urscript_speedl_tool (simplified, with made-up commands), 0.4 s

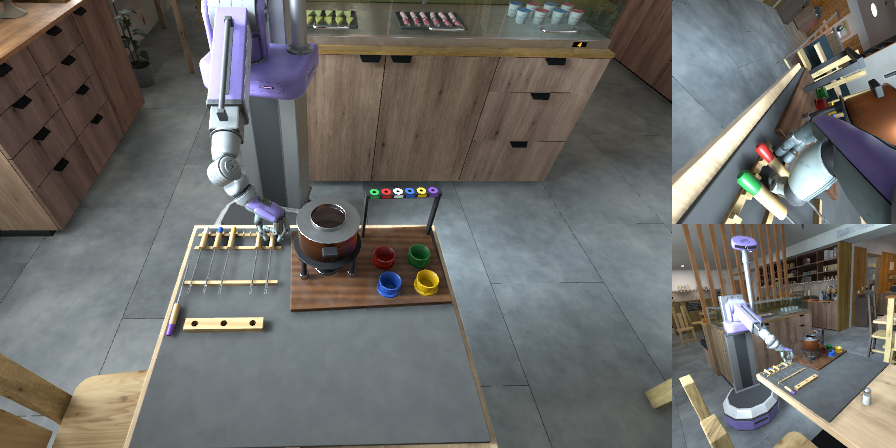R -159 806 719, 1 95 -31, 100 0 1, 23, tips 15 28 122, 24 67 123, 7 66 123, -9 32 78, -18 32 70. Base. Camera 841, 2 72 69, 100 -3 0

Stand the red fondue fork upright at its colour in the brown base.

speedl(in_tool([0.001, 0.000, 0.004, 0.00, 0.00, 0.00]), a=5)
rq_move(208)
set_thumb([0.000, 0.011, 0.000])
set_index([0.000, -0.012, 0.000])
set_middle([0.000, -0.010, 0.000])
set_ring([0.000, 0.000, 0.000])
set_little([0.000, 0.000, 0.000])
set_base([0.000, 0.000, 0.000])
